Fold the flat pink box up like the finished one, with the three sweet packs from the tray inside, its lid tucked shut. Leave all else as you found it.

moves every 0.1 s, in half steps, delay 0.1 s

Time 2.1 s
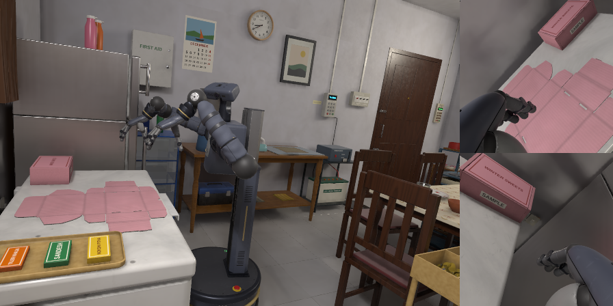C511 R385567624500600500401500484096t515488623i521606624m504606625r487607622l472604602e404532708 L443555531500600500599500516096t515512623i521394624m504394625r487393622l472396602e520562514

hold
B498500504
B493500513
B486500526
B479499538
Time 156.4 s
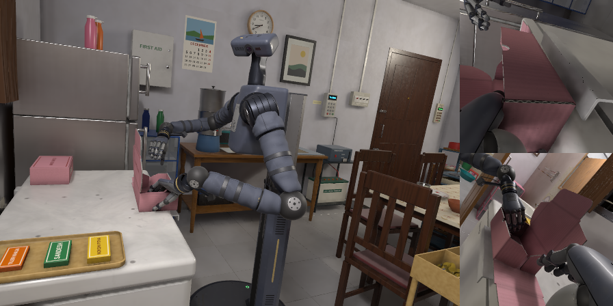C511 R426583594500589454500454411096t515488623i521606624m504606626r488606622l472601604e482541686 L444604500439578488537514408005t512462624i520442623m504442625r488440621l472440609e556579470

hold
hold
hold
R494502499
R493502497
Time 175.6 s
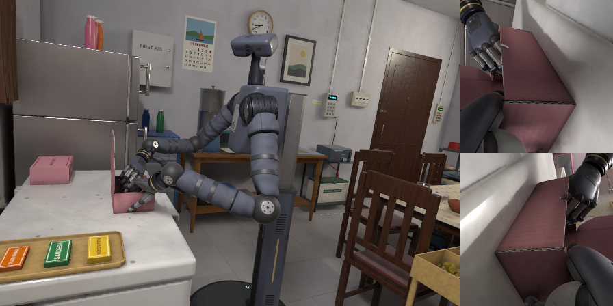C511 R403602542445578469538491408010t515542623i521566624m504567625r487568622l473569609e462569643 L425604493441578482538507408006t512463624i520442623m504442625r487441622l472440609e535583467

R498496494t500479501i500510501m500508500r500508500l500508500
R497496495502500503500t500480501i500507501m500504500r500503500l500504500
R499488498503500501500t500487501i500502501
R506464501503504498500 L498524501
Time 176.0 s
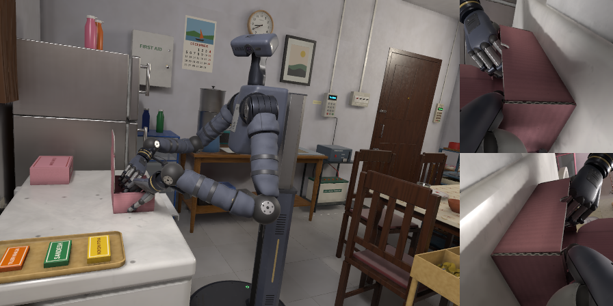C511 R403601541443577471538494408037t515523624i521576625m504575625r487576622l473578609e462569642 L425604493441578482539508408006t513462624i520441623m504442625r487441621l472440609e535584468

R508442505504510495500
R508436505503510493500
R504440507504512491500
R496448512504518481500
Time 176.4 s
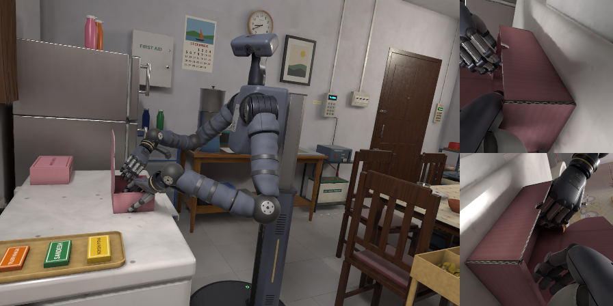C511 R406590542444579476533495406041t515519624i521575625m504575625r487575622l473578609e459566644 L425604493441578481539508408006t513463624i520441623m504442625r487441621l472440609e535584468

R489460516505522473500
R484476520504522472500e485490488
R479488520504524472500
R478494521502524470500
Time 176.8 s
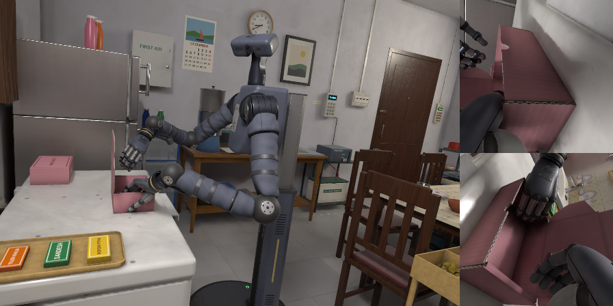C511 R405581547455588486518494402041t515519624i521575625m504575625r487575622l473578609e455563642 L425604493441578482539508408006t513463624i520441623m504442625r487441621l472440609e535584468

R478496521502524470500
R478498521502524470500
R478498521502522470500
R476498522501522471500
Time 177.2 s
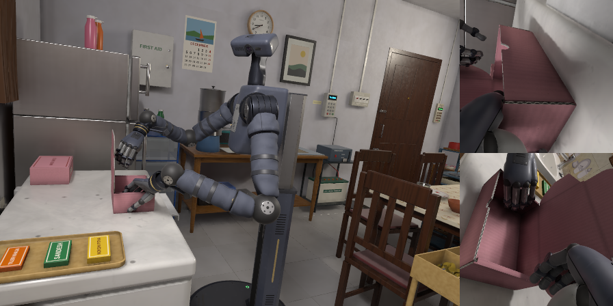C511 R402580552475597495497494400041t515519624i521575625m504575625r487575622l473578609e453560640 L425604493441578482539508408006t513463624i520441623m504442625r487441621l472440609e535584468

R473498521502524473500
R475500520502524470500
R474498519501524471500
R475500516498524471500
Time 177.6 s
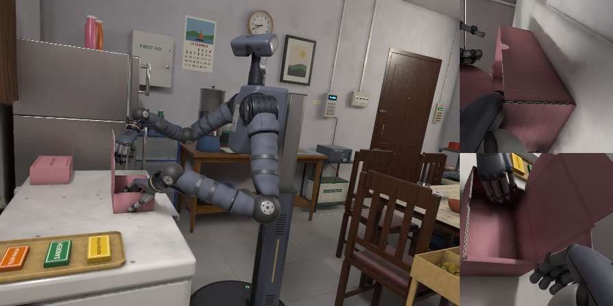C511 R398579557496600498479498402041t515519624i521575625m504575625r487575622l473578609e450558638 L425604493441578482539508408006t513463624i520441623m504442625r487441621l472440609e535584468

R472500513496524472500
R470502509495522473500
R468504506492522472500
R466504502490524473500
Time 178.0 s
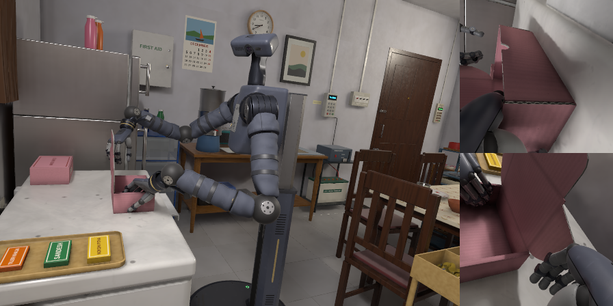C511 R393579560518598494461502408041t515519624i521575625m504575625r487575622l473578609e447556636 L425604493441578482539508408006t513463624i520441623m504442625r487441621l472440609e535584468

R467504500488524474500
R466506495487524475500
R466506491485524476500
R466506491485524476500
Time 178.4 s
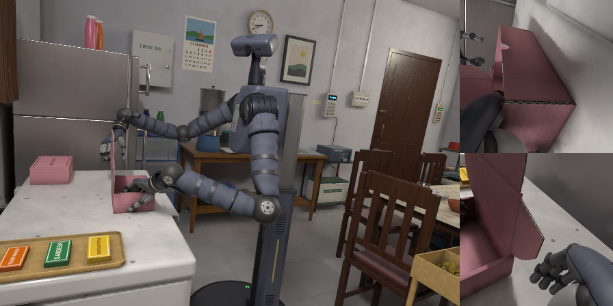C511 R387579560535592481446503416041t515519624i521575625m504575625r487575622l473578609e446554631 L425604493441578482539508408006t513463624i520442623m504442625r487441621l472440609e535584468

R466506491485524476500
R464506492483524477500
R466508491483524477500
R467508492485524476500
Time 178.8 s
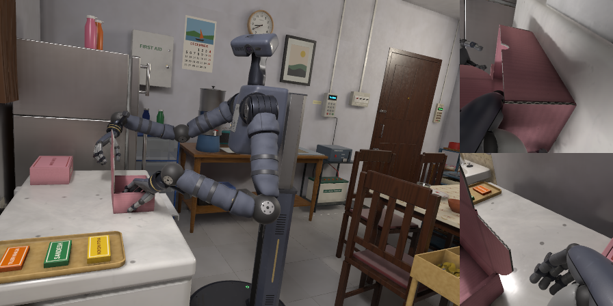C511 R381579557546580462432505427041t515519624i521575625m504575625r487575622l473578609e444554627 L425604493441578482539508408006t513463624i520441623m504442625r487441621l472440609e535584468

R469508491485524476500
R468508490483524477500
R470508486483524477500
R474510481483526477500
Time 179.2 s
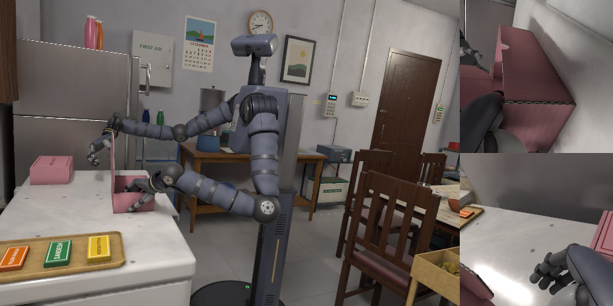C511 R375580554551565444421510440041t515519624i521575625m504575625r487575622l473578609e443552622 L425604493441578482539508408006t513463624i520441623m504442625r487441621l472440609e535584468

R483512468483526480500
R496516453485522484500
R506518442488520489500
R513518438490518492500
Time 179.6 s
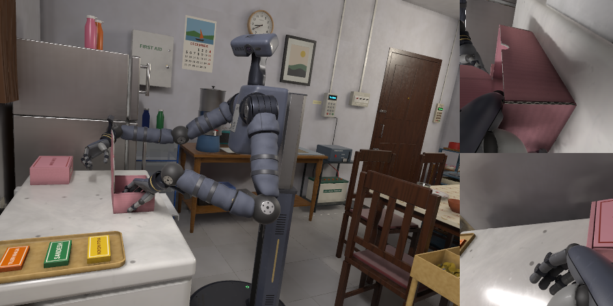C511 R372581547548550428413516453041t515519624i521575625m504575625r487575622l473578609e445556618 L425604493441578482539508408006t513463624i520442623m504442625r487441621l472440609e535584468

R512514448491516494500
R505508471
hold
hold
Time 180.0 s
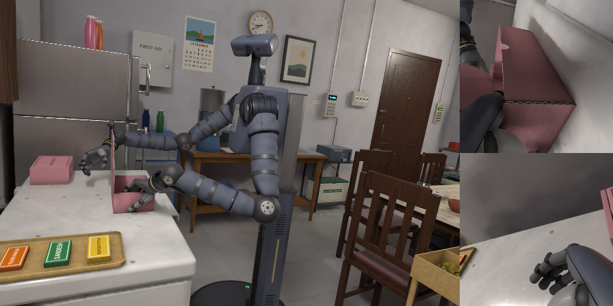C511 R374583536542543420409518462041t515519624i521575625m504575625r487575622l473578609e449562615 L425604493441578482539508408006t513462624i520441623m504442625r487441621l472440609e535584468

R496504500499500498500
hold
R501502502500500500500
R511502507
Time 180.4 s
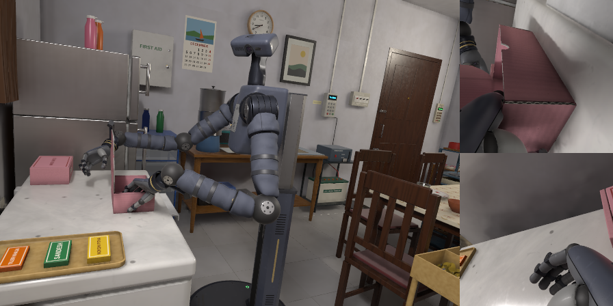C511 R374583536542542420409518462041t515519624i521575625m504575625r487575622l473578609e449562615 L425604493441578482539508408006t513463624i520441623m504442625r487441621l472440609e535584468

R520506513
R523504514
R524502511
R522502509
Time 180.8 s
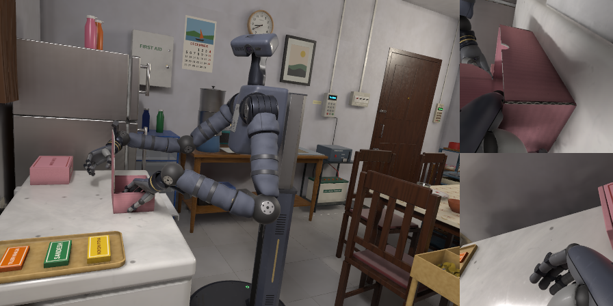C511 R379583539542543420409518462041t515519624i521575625m504575625r487575622l473578609e453566619 L425604493441578482539508408006t512462624i520441623m504442625r487441621l472440609e535584468

R523502507
R527504505e520514525
R531502500
R532500491t500498501
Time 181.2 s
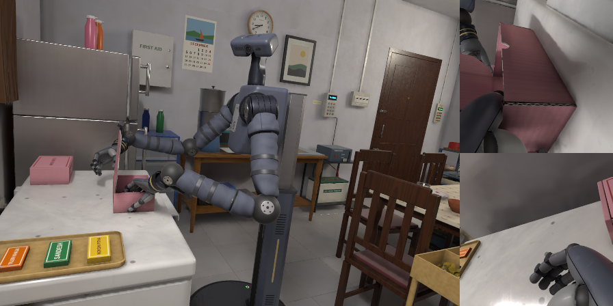C511 R384583541542543420409518462040t515520624i521575625m504575625r487575622l473578609e457570624 L424604493440578482538508408006t512462624i521441623m504442625r487440621l472439609e535583468

R533496484500500500500
R530490476499500503500t500495501
R525484472498500504500 Lt505486495r501502499
R519480469497500507500t500495500
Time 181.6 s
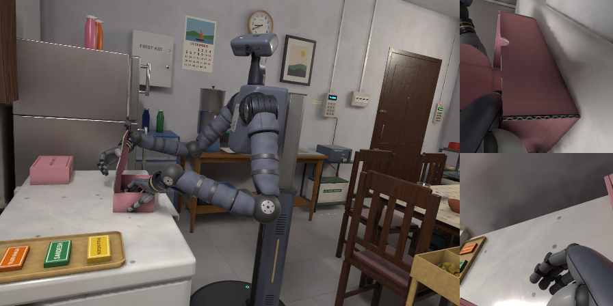C511 R392581539541543420409517462039t515521625i521575625m504575625r487575622l473578609e462573626 L424604493439578482538508408006t511463624i520443622m504442625r487439622l472438609e536583468

R512478466496500509500
R505480464496500509500e493496497 Lr500502499l500502500
R498484463495500508500t501496500e486490500
R490484466497500507500e484488493
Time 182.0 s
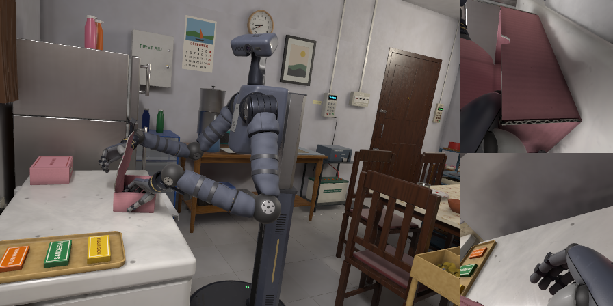C511 R395577532539543419408510462041t514519625i521575625m504575625r487575622l473578609e462574625 L424604493439577482537508408006t511463624i520443622m504442625r488438621l472437609e536583468

R485486469499500506500e479484492
R480496472498500504500e480482494
R476502477t501500500e483484487
R475502475499502503500
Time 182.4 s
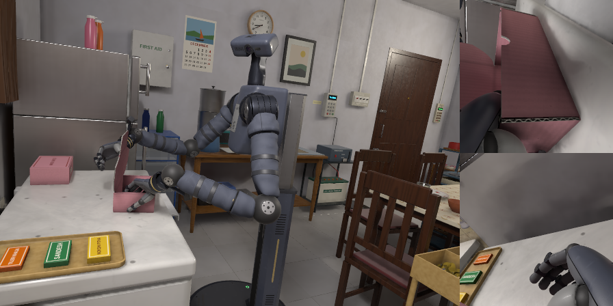C511 R393574525537543418408505461044t515516625i521575625m504575625r487575622l473578609e458570623 L424604493439577482537508408006t511463624i520443622m504441625r488438621l472437610e536583468

R478504481t500502500
R488502489t500503500
R497502499
R509500511
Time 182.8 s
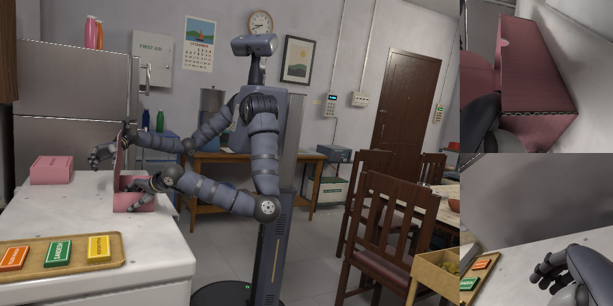C511 R389574522536543418408504461042t516517625i521575625m504575625r487575622l473578609e455568620 L424604493439577482538508408006t511463624i520443622m504441625r488439621l472437610e536583468

R519500519501500497500
R523500521t499500500
R520500525501500497500
R517500532502500496500
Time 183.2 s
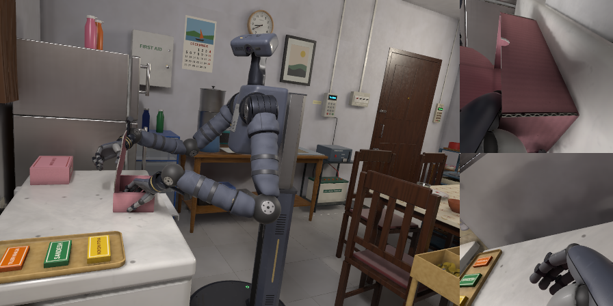C511 R393573525537543418408505462040t516520624i521575625m504575625r487575622l473578609e458570624 L424604493439577482538508408006t511463624i520443622m504441625r488439621l472437610e536584468

R515502538502500496500 Lr500501500
R509504544502498496500
R503502550502498496500t499497500
R495500555506500498500t499496500
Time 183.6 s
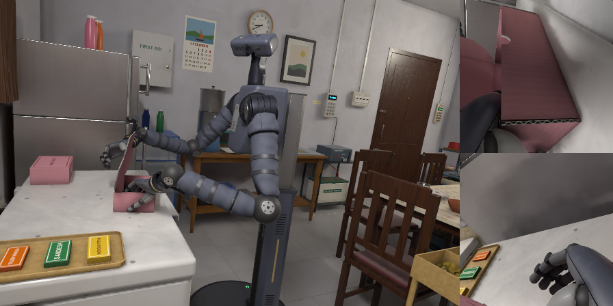C511 R397573534538544418408508462039t515521624i521575625m504575625r487575622l473578609e461572632 L424604493439577482537508408006t511463624i520443622m504441625r487438622l472436610e536583468

R487500558509500504500
R483498563514498508500t499496500
R479496565520496509500t499496500
R476494567526496512500
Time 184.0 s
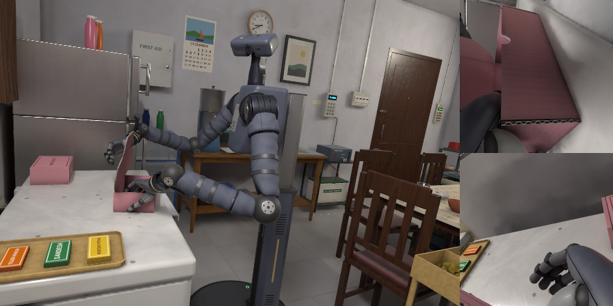C511 R395573548537550422408508462040t515519624i521575625m504575625r487575622l473578609e461569641 L424604493439577482537508407006t511463624i520443622m504441625r487437622l472436610e536583468

R480496558526498512500
R488500529514500508500t500499500
R494500506504500502500t500502500
hold
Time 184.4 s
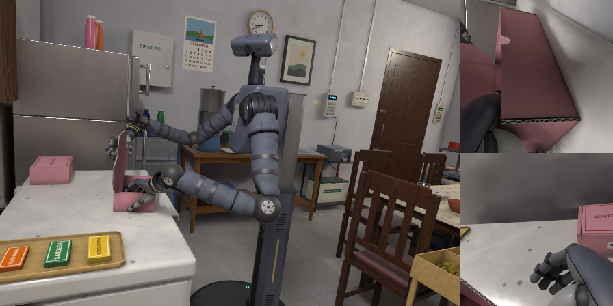C511 R391572560533565431408507462043t514516624i521575625m504575625r487575622l473578609e459563648 L424604493439577482537508408006t511463624i520443622m504441625r487438622l472436610e536583468

Rt501502500
L500518496t506481493i500501501m500506498r500503499
L500510496t506476490i500503500m500507497l500504499
L500502496500496496500e498504508
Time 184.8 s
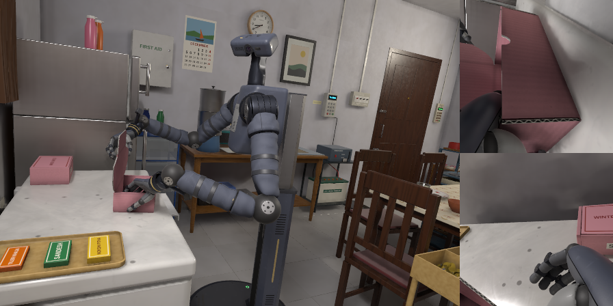C511 R391572560533565432408507462041t515518624i521575625m504575625r487575622l473578609e459563648 L424604493439577482538508408005t511463624i520443622m504441625r487438622l472436610e536583468

L500498496501494497500t507476490i500504499m500508497e499506513
L500496500500494500500t505477490i500506498
L501496502500494500500
L501498502500494500500
